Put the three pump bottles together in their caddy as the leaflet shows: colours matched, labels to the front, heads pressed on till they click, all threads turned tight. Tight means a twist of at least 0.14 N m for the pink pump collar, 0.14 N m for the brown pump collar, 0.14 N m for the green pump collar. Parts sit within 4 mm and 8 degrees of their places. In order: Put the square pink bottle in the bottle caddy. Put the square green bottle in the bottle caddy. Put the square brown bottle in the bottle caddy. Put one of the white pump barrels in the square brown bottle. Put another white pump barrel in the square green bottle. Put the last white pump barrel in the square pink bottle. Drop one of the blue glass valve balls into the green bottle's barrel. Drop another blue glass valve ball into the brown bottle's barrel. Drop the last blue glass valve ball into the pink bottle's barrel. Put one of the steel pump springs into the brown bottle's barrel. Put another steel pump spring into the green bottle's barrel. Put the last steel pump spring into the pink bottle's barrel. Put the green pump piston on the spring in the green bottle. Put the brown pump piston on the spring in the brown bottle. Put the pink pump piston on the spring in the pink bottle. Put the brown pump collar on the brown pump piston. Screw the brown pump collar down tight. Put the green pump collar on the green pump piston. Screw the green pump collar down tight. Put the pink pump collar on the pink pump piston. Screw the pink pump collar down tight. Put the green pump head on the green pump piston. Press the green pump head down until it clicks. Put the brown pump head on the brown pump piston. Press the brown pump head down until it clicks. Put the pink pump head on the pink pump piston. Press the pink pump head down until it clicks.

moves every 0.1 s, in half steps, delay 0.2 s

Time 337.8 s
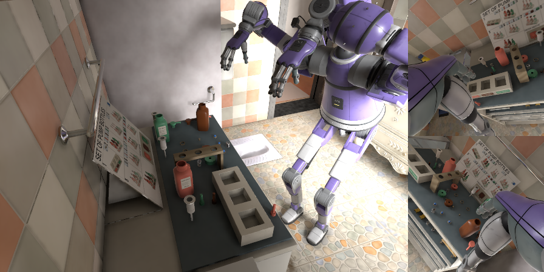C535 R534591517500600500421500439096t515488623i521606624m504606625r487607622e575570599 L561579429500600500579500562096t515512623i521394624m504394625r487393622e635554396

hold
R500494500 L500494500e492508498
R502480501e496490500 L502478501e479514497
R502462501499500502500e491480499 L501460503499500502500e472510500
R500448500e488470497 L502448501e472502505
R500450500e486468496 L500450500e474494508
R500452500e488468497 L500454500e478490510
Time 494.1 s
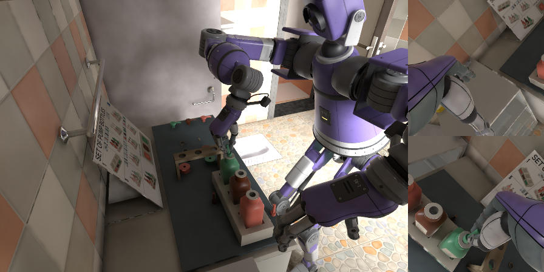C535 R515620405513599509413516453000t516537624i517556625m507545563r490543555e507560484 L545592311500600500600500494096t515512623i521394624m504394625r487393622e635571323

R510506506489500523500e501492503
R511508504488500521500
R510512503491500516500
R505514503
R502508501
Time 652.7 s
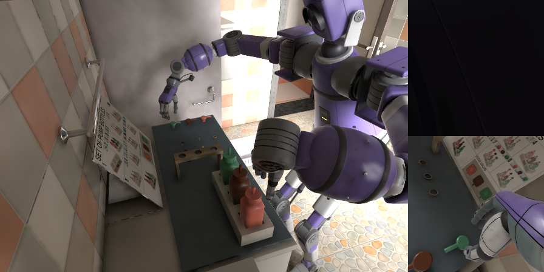C535 R455648510501600500445500416043t515517624i523576625m506575625r490540565e533577548 L538608352499600499494499400051t515486624i523420625m506420625r490459565e603578325

L572492403500402500500
Rm500502500 L568492410500410500500
L561492420500420500500
L546502437500438500500
L527514462500464500500
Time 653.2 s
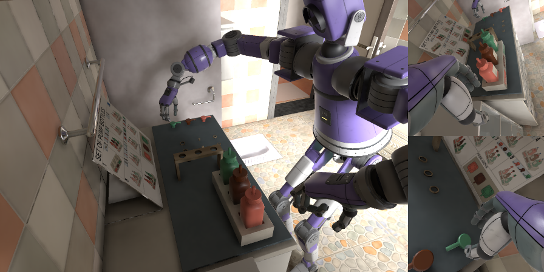C535 R455649510500600500445500416042t515518624i523575626m506576625r490540566e533577548 L557604326500600500574500433050t515486624i523421625m506420625r490460566e642573325

R500500500 L512518484500484500500
L503510495
hold
hold
R500518500
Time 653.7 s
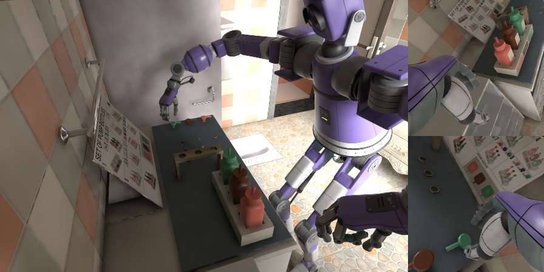C535 R455649510500600500445500417042t515518624i523575626m506575625r490540566e533577548 L564606317500600500592500460050t515486624i523421625m506420625r490460566e654571328

R499536502
R499540502
R500532500
R500522500
R500516500
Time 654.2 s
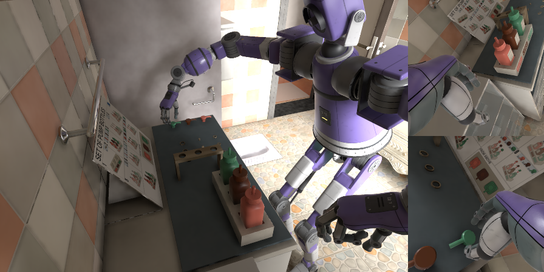C535 R455655511500600500445500417042t515518624i523575626m506575625r490540566e532579547 L564606317500600500592500460050t515486624i523421625m506420625r490460566e653571328

hold
hold
hold
Rt500505500i500495500m500495500
hold
Rt500505500i500494500m500495500
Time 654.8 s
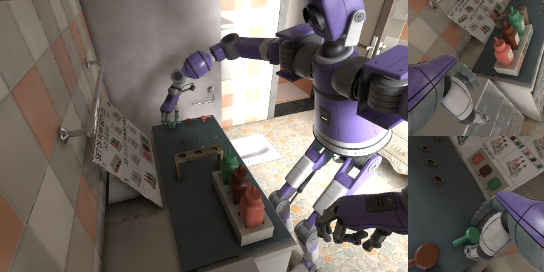C535 R455659511500600500445500417042t515518624i523575626m506575625r490540566e531580546 L564606317500600500592500460050t515486624i523421625m506420625r490460566e653571328

Rt500504500i500494500m500495500
Rt500504500i500494500m500495500
Rt500504500i500494500m500495500
Rt500499500i500499500m500495500
Rm500495500
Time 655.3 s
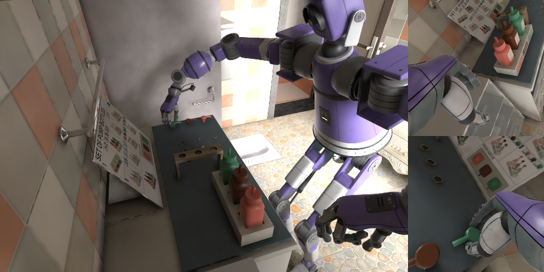C535 R455659511500600500445500417028t515524624i523566626m506568625r490540566e531580546 L564606317500600500592500460050t515486624i523421625m506420625r490460566e653571328

R500502500t500501500i500497499m500499500
Rt501510499i500494499m500498499r500500499
Rt501515497i499492498m500496498r500500497
Rt501515497i499492498m500495498
R501494498t501515496i499490497m499493497r500500497
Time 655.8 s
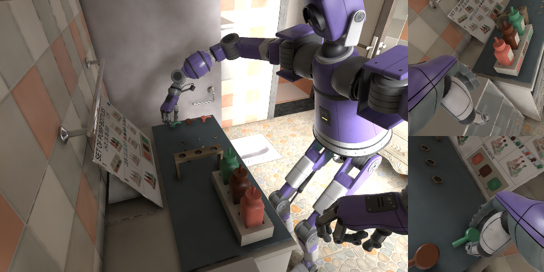C535 R455659511500600500445500417024t515525625i524564626m506563625r490540566e531580546 L564606317500600500592500460050t515486624i523421625m506420625r490460566e653571328

R502480497r500500497
R511468481t502515496r500500497
R526462455t502515496r500500497
R541462429t502516496r500500497
R554458411t502517495i497490497m500492497
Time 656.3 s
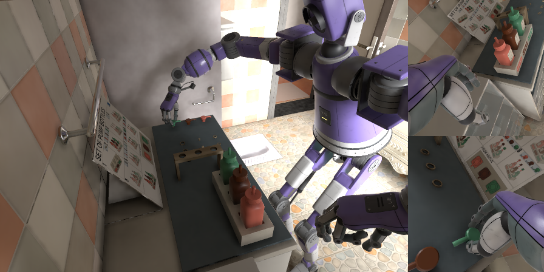C535 R456655509500600500445500417022t515526624i525563626m506563625r490541561e532579547 L564606317500600500592500460050t515486624i523421625m506420625r490460566e653571328

R558458404t502519495i497489497m500491497r500501498
R560456401r500501498
R558456400e494482499
R559456398t502519494m500491496r500501499e487482490
R559454398
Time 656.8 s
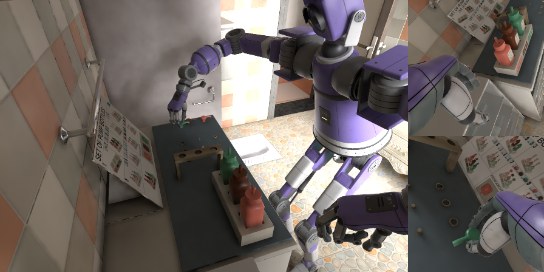C535 R468645489499600501445500416021t515527624i524562626m506563625r490541558e537575551 L564606317500600500592500460050t515486624i523421625m506420625r490460566e653571328

R559460402
R558458400
R558456400
R561456399e451474446
R560458401
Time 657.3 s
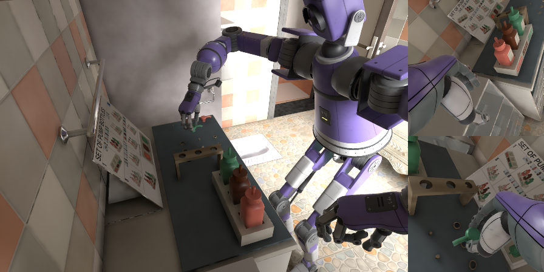C535 R485633459500600500445500416021t515527624i524562626m506563625r490542556e530572546 L564606317500600500592500460050t515486624i523421625m506420625r490460566e653571328

R559456402500500500500
R561456399
R558456400e452462407
R559456398e459456395
R556458403e468458396
